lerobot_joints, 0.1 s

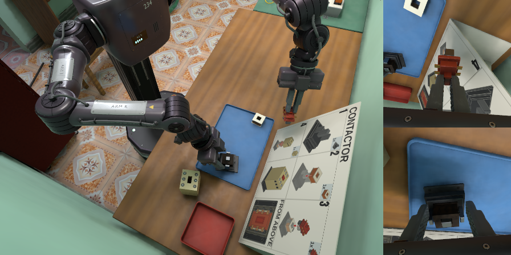R joints 96 38 -100 87 -59 0 103, 626 -123 45, 35 26 -90, -60 80 0, 54. L joints 108 20 -101 51 -69 25 75, 705 105 175, 28 -37 -88, 80 60 1, 9. Torso joints 604. Base. Camera 803 -362 775, -40 30 -87, 70 71 -8
{"right_j1.pos": 96.3, "right_j2.pos": 38.1, "right_j3.pos": -99.6, "right_j4.pos": 86.8, "right_j5.pos": -59.2, "right_j6.pos": -0.5, "right_j7.pos": 103.1, "right_grip.pos": 49, "left_j1.pos": 107.6, "left_j2.pos": 20.3, "left_j3.pos": -100.8, "left_j4.pos": 51.3, "left_j5.pos": -68.6, "left_j6.pos": 24.7, "left_j7.pos": 75.0, "left_grip.pos": 8, "t1.pos": 604.4, "forward.pos": 0.0, "left.pos": 0.0, "turn_left.pos": 0.0}

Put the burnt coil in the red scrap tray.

{"right_j1.pos": 95.8, "right_j2.pos": 38.0, "right_j3.pos": -99.7, "right_j4.pos": 86.5, "right_j5.pos": -58.6, "right_j6.pos": -0.8, "right_j7.pos": 102.8, "right_grip.pos": 49, "left_j1.pos": 107.6, "left_j2.pos": 20.5, "left_j3.pos": -100.6, "left_j4.pos": 51.7, "left_j5.pos": -68.7, "left_j6.pos": 24.6, "left_j7.pos": 75.1, "left_grip.pos": 0, "t1.pos": 604.5, "forward.pos": -0.1, "left.pos": -0.3, "turn_left.pos": 0.0}
